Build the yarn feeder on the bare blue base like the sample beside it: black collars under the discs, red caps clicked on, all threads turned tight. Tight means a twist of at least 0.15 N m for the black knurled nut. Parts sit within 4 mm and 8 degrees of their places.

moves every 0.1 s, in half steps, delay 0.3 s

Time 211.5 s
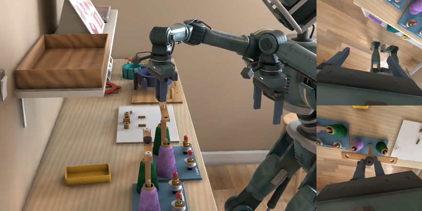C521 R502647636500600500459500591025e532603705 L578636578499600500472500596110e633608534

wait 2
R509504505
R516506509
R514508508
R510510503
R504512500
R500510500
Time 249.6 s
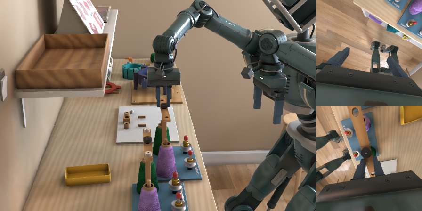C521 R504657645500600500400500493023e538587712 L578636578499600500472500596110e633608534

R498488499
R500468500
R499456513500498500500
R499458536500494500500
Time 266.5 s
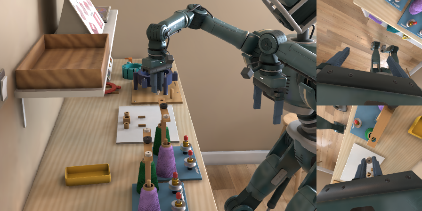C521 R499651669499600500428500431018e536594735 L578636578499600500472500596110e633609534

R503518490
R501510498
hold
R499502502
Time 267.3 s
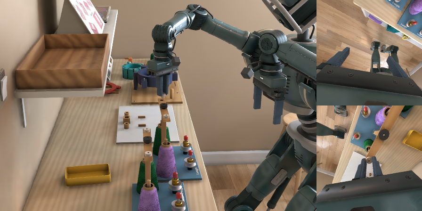C521 R504650657500600500428500430018e535593726 L578636578499600500472500596110e633609534

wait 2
R496502503
R494504506
R494506506
R498506504
R500508500
R500508500
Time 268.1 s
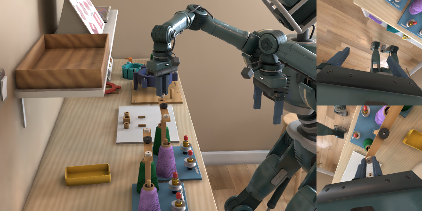C521 R503651657500600500428500430018e535593726 L578636578499600500472500596110e633609534

R500512500
R500514500
R500512500
hold
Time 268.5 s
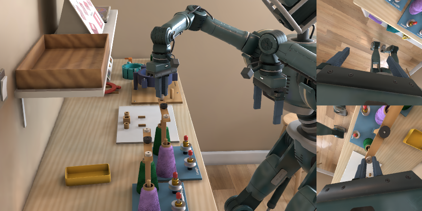C521 R503652658500600500428500430018e534594726 L578636578499600500472500596110e633609534

hold
hold
R500500500
R500502500500500500512
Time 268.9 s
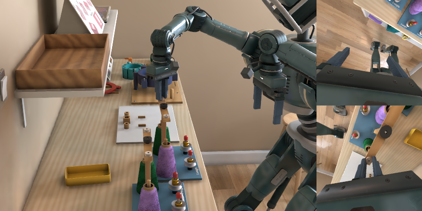C521 R503654658500600500428500430018e534595727 L578636578499600500472500596110e633609534

hold
R500502500
hold
R500498500
R504482502
R511466509500498500500
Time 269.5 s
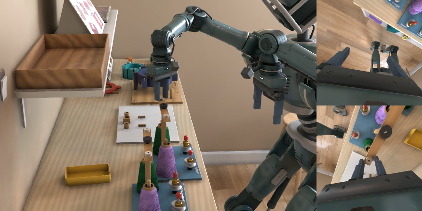C521 R503655658500600500428500430030e534595727 L578636578499600500472500596110e633609534

R530458528500494500500
R549462548500490500530
R560472561500488500500
R566484566502488501500e529484575
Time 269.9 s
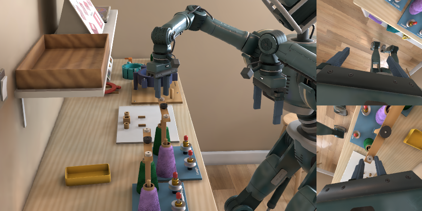C521 R504651659500600500429500430030e535593728 L578636578499600500472500596110e633609534

R569492565503488499500e533490577
R569494565501486498500
R564496563501488498500
R558498557500490500500
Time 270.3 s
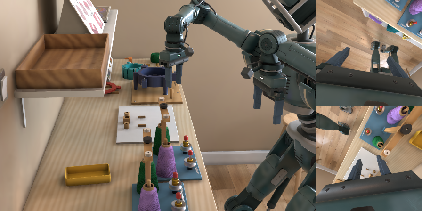C521 R515645670499600500435499424048e540590742 L578636578499600500472500596110e633608534

R543498542
R528498527501498498500
R514500512
hold
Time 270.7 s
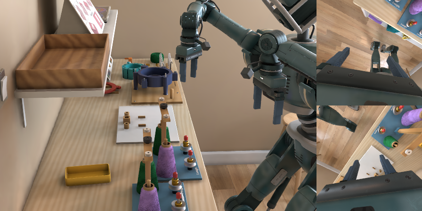C521 R529644684499600500441499419060e547591757 L578636578499600500472500596110e633609534

R502500501
hold
hold
hold
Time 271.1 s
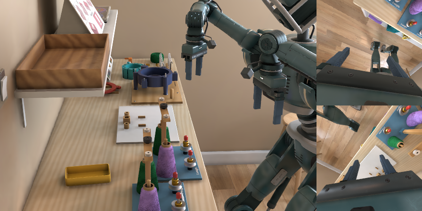C521 R533644687500600500442500418060e549592761 L578636578499600500472500596110e633609534

hold
hold
hold
hold
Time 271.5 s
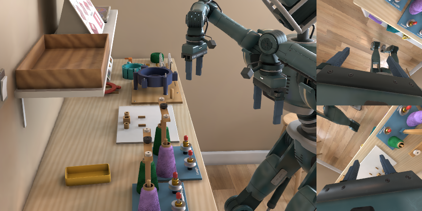C521 R533644687500600500442500418060e549592761 L578636578499600500472500596110e633609534

hold
hold
hold
hold
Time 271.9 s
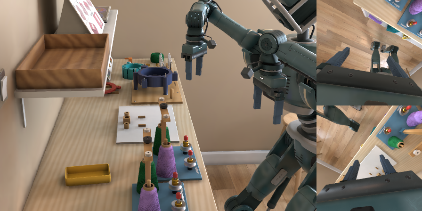C521 R533644687500600500442500418060e549592761 L578636578499600500472500596110e633609534

done
